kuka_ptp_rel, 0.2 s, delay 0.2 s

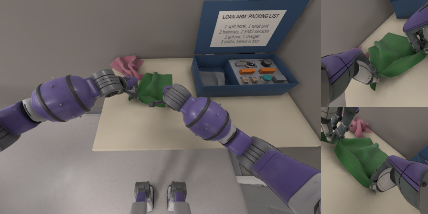R joints 50 20 -51 109 3 -83 51, 475 -32 776, 0 0 -100, 100 5 0, 0, tips 14 37 126, 23 51 126, 3 51 126, -13 47 122. L joints 71 47 -68 113 28 -65 54, 499 124 809, 0 0 -100, -97 23 0, 0, tips 15 -38 126, 21 -52 126, 4 -52 126, -12 -47 122. Torso joints 422. Base. Head 0 60. Camera 156 0 1286, 50 0 -87, 0 -100 0

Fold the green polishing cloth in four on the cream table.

R: PTP_REL {A1 0.26, A2 0.46, A3 0.28, A4 1.27, A5 0.39, A6 -0.54, A7 -0.53}
L: PTP_REL {A1 -0.37, A2 0.61, A3 0.25, A4 1.24, A5 -0.86, A6 -0.50, A7 0.92}
